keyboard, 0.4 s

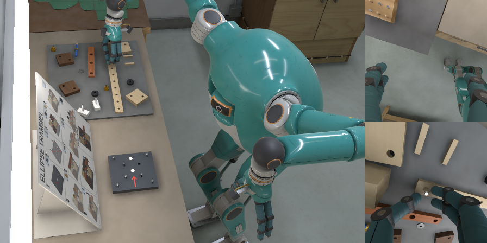R -162 1302 1521, -8 97 -23, 58 -14 -80, 16, tips 0 -17 145, 12 16 146, -12 15 146. L 274 1101 729, 0 100 0, -46 0 89, 126, tips 0 75 145, 12 -74 147, -12 -74 147. Base. Camera 1339, 7 73 68, 100 -9 0

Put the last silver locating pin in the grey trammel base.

R> x11 thumb 0 7 0 index 0 -7 0 middle 0 -5 0
